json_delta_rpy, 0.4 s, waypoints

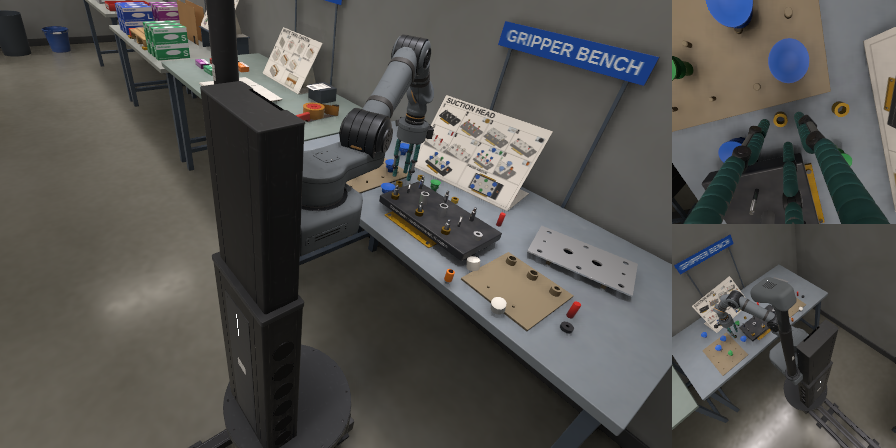R 613 207 55, 0 0 -100, 89 46 0, 46. Base. Camera -408 -629 748, 53 61 -59, 79 -60 8

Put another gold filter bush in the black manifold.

{"arm": {"position": {"x": -5.6, "y": 2.9, "z": -39.3}, "rotation": {"roll": 0.0, "pitch": 0.1, "yaw": 0.0}, "grip": 0.31}, "base": {"forward": -0.1, "left": 0.0, "turn_left": 0.0}}
